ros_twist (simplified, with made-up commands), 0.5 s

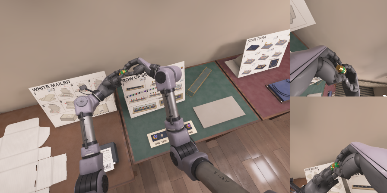R 656 -59 380, 13 90 -42, 99 -12 3, 11, tips 15 34 124, 22 62 126, 5 58 125, -12 43 56, -28 40 51. L 657 -33 368, 1 -91 41, -87 19 45, 28, tips 15 -26 124, 22 -69 126, 5 -68 125, -11 -40 66, -27 -38 59. Base. Head -17 60. Camera 223 -20 877, 47 -15 -87, -30 -96 0

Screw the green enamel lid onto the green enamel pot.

right_twist: {linear: {x: 0.001, y: 0.001, z: -0.004}, angular: {x: -0.05, y: -1.42, z: 0.69}}
right_gripper: {position: 0.000}
right_thumb: {thumb_x: 0.000, thumb_y: -0.001, thumb_z: 0.000}
right_index: {index_x: 0.000, index_y: 0.002, index_z: -0.001}
right_middle: {middle_x: 0.000, middle_y: 0.001, middle_z: 0.000}
right_ring: {ring_x: 0.000, ring_y: 0.000, ring_z: 0.000}
right_little: {little_x: 0.000, little_y: 0.000, little_z: 0.000}
left_twist: {linear: {x: 0.003, y: 0.001, z: 0.001}, angular: {x: 0.03, y: 1.12, z: -0.52}}
left_gripper: {position: 0.028}
left_thumb: {thumb_x: 0.000, thumb_y: 0.000, thumb_z: 0.000}
left_index: {index_x: 0.000, index_y: 0.000, index_z: 0.000}
left_middle: {middle_x: 0.000, middle_y: 0.000, middle_z: 0.000}
left_ring: {ring_x: 0.000, ring_y: 0.000, ring_z: 0.000}
left_little: {little_x: 0.000, little_y: 0.000, little_z: 0.000}
cmd_vel: {linear: {x: 0.000, y: 0.000}, angular: {z: 0.000}}
head: {pan: 0.00, tilt: 0.00}
